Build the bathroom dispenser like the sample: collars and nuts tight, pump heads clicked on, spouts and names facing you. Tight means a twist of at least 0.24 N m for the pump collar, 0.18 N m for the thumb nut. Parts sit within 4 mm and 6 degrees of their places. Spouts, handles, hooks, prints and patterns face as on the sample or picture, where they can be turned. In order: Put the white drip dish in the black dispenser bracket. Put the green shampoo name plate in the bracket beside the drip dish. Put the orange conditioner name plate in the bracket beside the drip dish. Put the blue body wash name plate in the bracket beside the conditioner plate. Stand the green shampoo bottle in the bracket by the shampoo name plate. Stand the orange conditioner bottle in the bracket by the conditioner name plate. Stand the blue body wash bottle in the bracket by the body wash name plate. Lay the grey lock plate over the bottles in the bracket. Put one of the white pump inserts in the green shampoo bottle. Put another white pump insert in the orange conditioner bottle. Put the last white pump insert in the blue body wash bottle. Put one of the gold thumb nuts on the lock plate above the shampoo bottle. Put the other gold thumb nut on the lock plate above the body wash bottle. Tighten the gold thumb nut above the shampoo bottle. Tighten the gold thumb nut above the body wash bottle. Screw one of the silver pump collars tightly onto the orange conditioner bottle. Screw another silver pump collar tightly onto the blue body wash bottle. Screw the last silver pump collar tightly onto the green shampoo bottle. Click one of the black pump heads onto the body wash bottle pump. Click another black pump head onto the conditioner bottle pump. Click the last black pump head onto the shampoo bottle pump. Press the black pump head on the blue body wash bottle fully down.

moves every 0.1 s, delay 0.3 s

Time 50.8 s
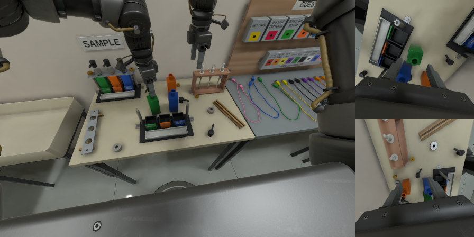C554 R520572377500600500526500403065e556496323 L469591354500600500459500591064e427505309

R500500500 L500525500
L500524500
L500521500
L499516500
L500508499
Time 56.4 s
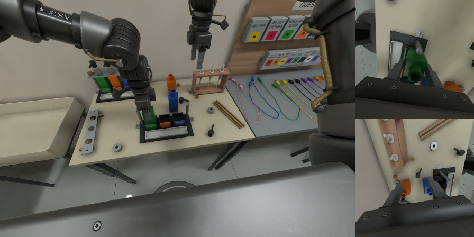C554 R520573377500600500526500403065e556497323 L467605332500600500484500599055e417508309

L490459499500514500500
L476459498500525500500e482469474
L463465496500534500503
L452472494500539500500
L448475494500541500504
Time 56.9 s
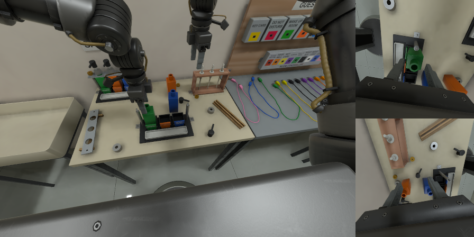C554 R520573377500600500526500403065e556497323 L465592332500600500496500600055e414501305

L446479494500540500500
L446481494500540501500e467486468
L446483494500541501500
L447484494500540501500e468497473
L451486494499537500500e469502476
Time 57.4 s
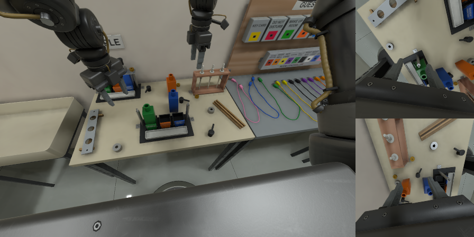C554 R520572377500600500526500403065e556496323 L442579330501600501556499583059e399490290

L457489495499532500500
L467494497500524501500
L478497498500517501500
L489499499500509501500
hold
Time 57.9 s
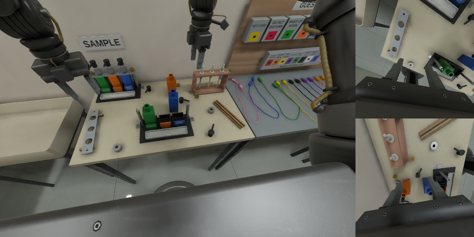C554 R520573377500600500526500403065e557497323 L419573327501600500593499537059e384488277

hold
hold
hold
R501500498 L501500498 B501500500
R501500496 L501500496 B503500500
R501500494 L501500494 B505500500
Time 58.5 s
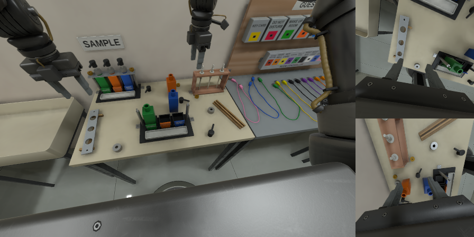C554 R520573377500600500526500403065e556496323 L414573326500600500597500526059e381488274

R501500493 L501500493 B508500500
R501500490 L501500491 B510500500
R502500489 L502500489 B511500500
R502500487 L502500486 B512500500
R502500485 L503500484 B514500500
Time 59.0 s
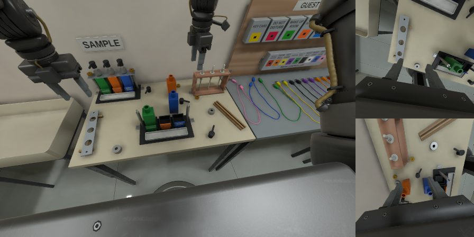C554 R521573375500600500526500403065e558496323 L415573324500600500597500526059e381488273

R502499483 L503500483 B516500500
R503500483 L502500484 B517500500
R503500483 L502500484 B517500500
R503500482 L503500482 B516500500
R503500482e511494495 L503500481 B516500500
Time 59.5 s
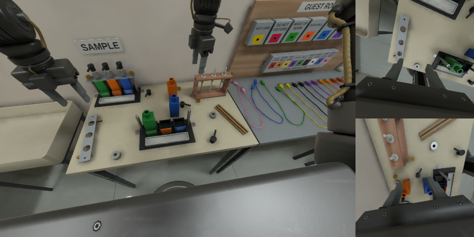C554 R522573368500600500526500403065e565494321 L416573317500600500597500526059e378488269

R503500482 L503499482 B516500500
R502500483 L502499484e496497489 B516500500
R502500485 L502500485e497497490 B514500500
R502500486 L502500486 B513500500
R502499487 L502500487 B512500500
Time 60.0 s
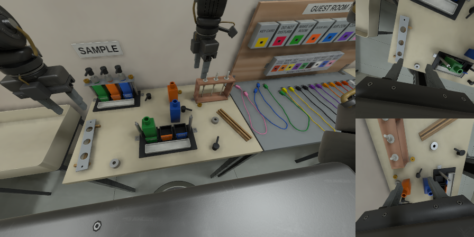C554 R523573360500600501526501403065e571492319 L417573309500600500597500526059e375488265

R502499488 L502500489 B510500500
R501500492 L502500492 B508500500
R501500494 L502500494 B505500500
R501499496 L501499495 B503500500
hold
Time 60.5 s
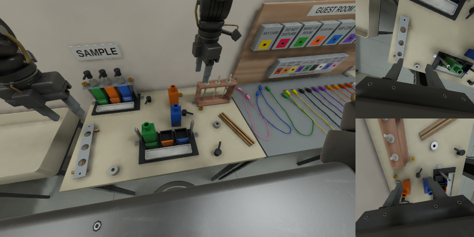C554 R524573354500600500526500403065e575491318 L418573303500600500597500526059e373487261

hold
hold
hold
R491501504 L495508499
R480502508 L490518498
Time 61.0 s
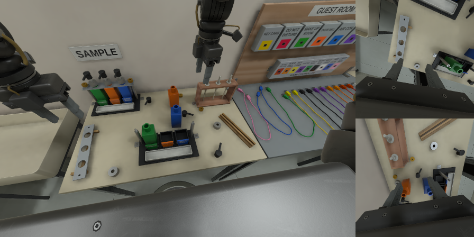C554 R524573352500600500526500403065e576491318 L418573302500600500597500526059e372487261

R465507514 L483533496
R454513519 L478545496
R449521521 L475552496e474541511
R450525521 L476553496e474544510
R458528517 L477553495e477543508
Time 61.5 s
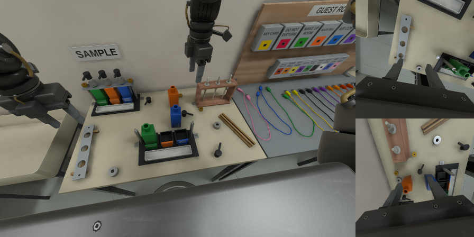C554 R515574356500600500526500403065e569492320 L414581301500600500597500526059e369491262

R468530513 L478553495e481539505
R482528508 L480549495e482539503
R492522504 L484542496e482541501
R498513501 L489532497e488532502
L494523499
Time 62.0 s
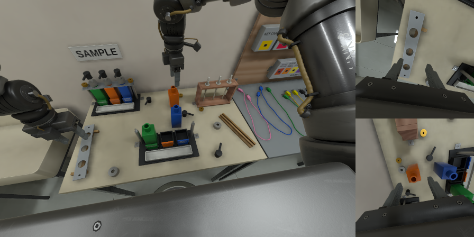C554 R496586364501600500526500403065e546502325 L403606299500600500597500526059e358511266

L498512500
R501499500
hold
hold
hold
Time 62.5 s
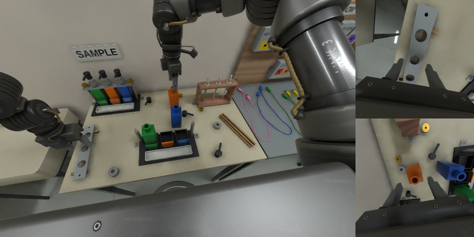C554 R494592365500600500526500403065e544506327 L399619298500600500597500526059e353524267

R500507499
R500514499
R500522499
R500524499
R500526499
R500524500
R500520500
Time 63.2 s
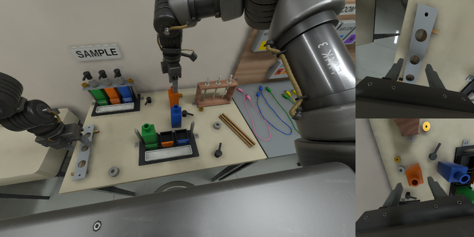C554 R494596364500600500526500403065e544509329 L399619298500600500597500526059e353524267

R500516500
hold
hold
R500500500
R500500500500500500479
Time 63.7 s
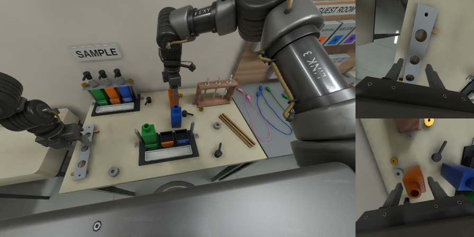C554 R494606364500600500526500403065e544516332 L399619298500600500597500526059e353524267

hold
hold
hold
hold
hold
hold
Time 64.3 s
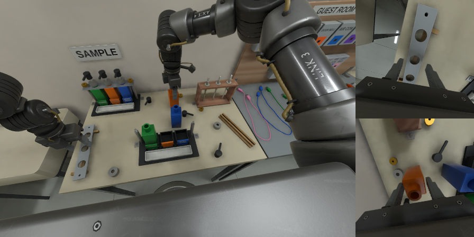C554 R494607364500600500526500403050e544516332 L399619298500600500597500526059e353524267

R500500500500500500497
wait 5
R501489499
R501477499500501500500e500483493
R500459497e500472487
R499449494500502500500e500468484
R498442489e501465481
R498442484499502500500e502465480
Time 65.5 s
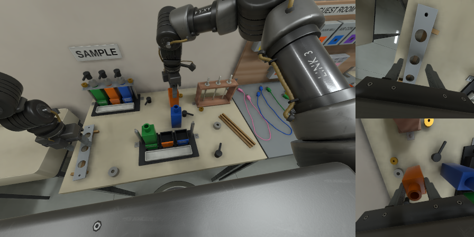C554 R494604364500600500526500403047e545514331 L399619298500600500597500526059e353524267

R498445477499502500500e503465479
R497449469e506467478
R495456460500501500500e508466476
R494464453500502500500e510467475
R494474447e511474479
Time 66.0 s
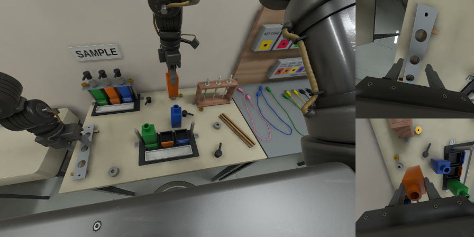C554 R494578358500600500523500403047e545498322 L399619298500600500597500526059e353524267

R494484443499502500500e511482485
R493496441499502500500
R493507442
R494523448499502500500
R495537457
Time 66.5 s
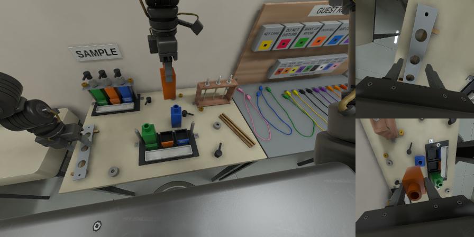C554 R491562336500600500520500402047e550484312 L399619298500600500597500526059e353524267

R496550468499502500500
R497555478e485527520
R498553487499501500500
R499547493500501500500
R499536497
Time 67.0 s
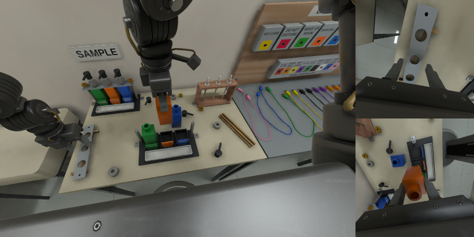C554 R488574314500600500517500401047e550489317 L399619298500600500597500526059e353524267

R500526498500501500500
R500513499
hold
hold
hold
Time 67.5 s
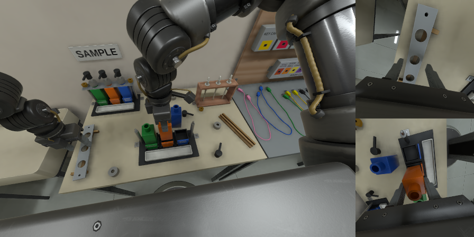C554 R488595310500600500515500401047e543500324 L399619298500600500597500526059e353524267

hold
R500500501
R500502501
R501505501
R501506500500499500500
R500507500
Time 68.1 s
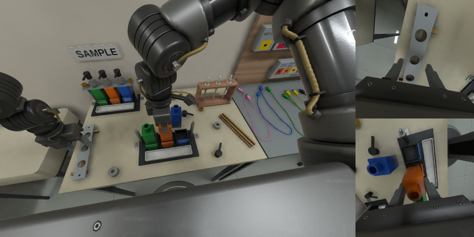C554 R488596310500600500515500401047e543501324 L399619298500600500597500526059e353524267

R500506500
R500507500
R500506500
R500506500
R500506500
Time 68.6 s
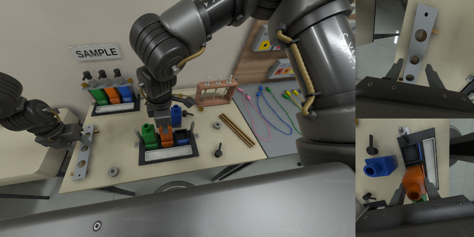C554 R488599310500600500516500401047e542503325 L399619298500600500597500526059e353524267

R500506500
R501506499
R501506500
R500507500
R500507500
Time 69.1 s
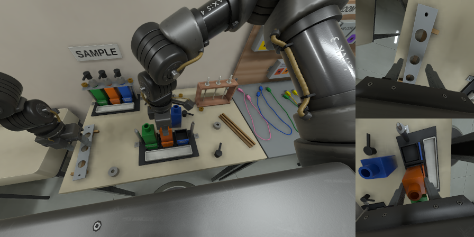C554 R488602310500600500516500401047e541505326 L399619298500600500597500526059e353524267

R500506500
hold
hold
hold
R500500499500500500508
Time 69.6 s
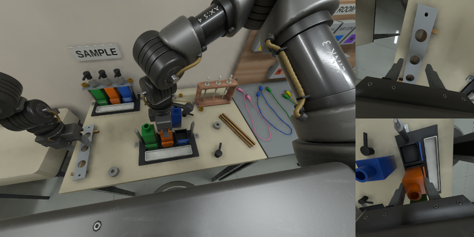C554 R488605310500600500516500401047e541508327 L399619298500600500597500526059e353524267

hold
hold
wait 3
R500490500
R500478501e508482493
R501462501500501500500e513472487
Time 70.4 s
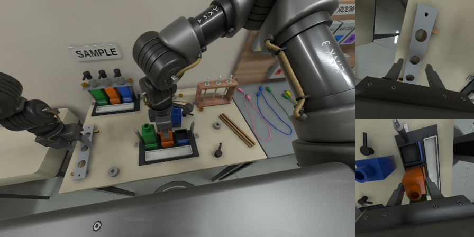C554 R488605310500600500516500401055e540508327 L399619298500600500597500526059e353524267

R502454503500502500504e517468485
R507452513500504500500e523470486
R512457526500505500505
R519474540500506500500
R522492548500506500500
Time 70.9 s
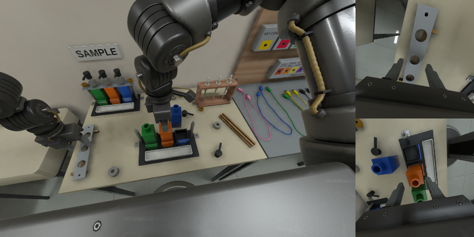C554 R488591311500600500514500401059e544499323 L399618298500600500597500526059e353524267

R521511544500505500500
R516521535500505500500
R510524520
R504521509501502500503
R501513501
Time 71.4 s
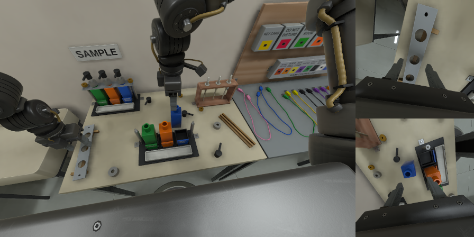C554 R497584329500600500505500400062e556495323 L399619298500600500597500526059e353524267

hold
hold
hold
hold
hold
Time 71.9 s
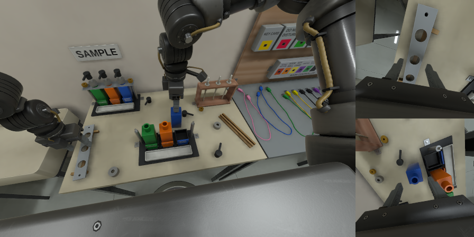C554 R498591333500600500503500400065e557501326 L399619298500600500597500526059e353524267

hold
R500507500
R500514500500499500500e497506503
R500522500
R500524500
R500526500
R500525500
R500520500
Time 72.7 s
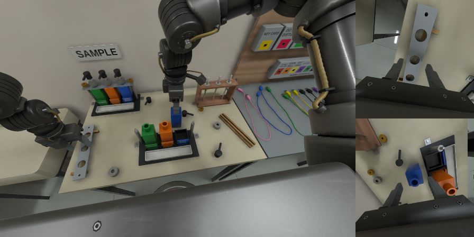C554 R498595333500600500504500400065e556503328 L399619298500600500597500526059e353524267

R500515500
R500509499
hold
hold
R500499500500500500479
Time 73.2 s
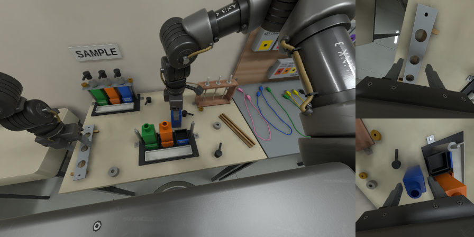C554 R498606333500600500504500400065e555510331 L399619298500600500597500526059e353524267

hold
hold
hold
hold
hold
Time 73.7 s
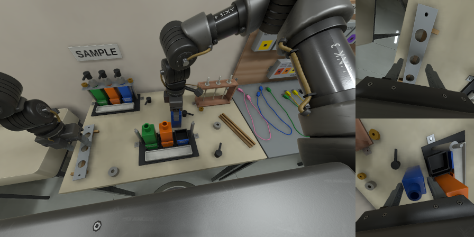C554 R498607333500600500504500400055e554511331 L399619298500600500597500526059e353524267

hold
R501500500500500500497
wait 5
R500491500500499500500
R500480498
R502466493500497500500e507474488
R505461485500496500500e510470485
R509467472500494500500e512473485
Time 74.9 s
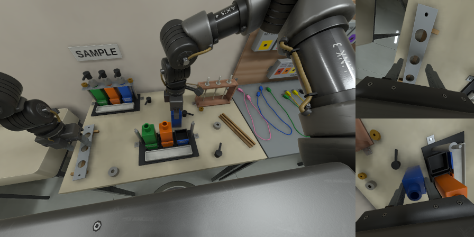C554 R498605333500600500504500400047e555511331 L399619298500600500597500526059e353524267

R512482461500494500500e512482490
R513496458500495500500
R512504462500496500500
R508511474
R504513486499498500500
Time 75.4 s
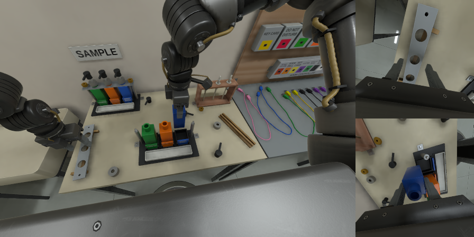C554 R502592322500600500512500401047e559499326 L399619298500600500597500526059e353524267

R501509495
hold
hold
hold
R500501500
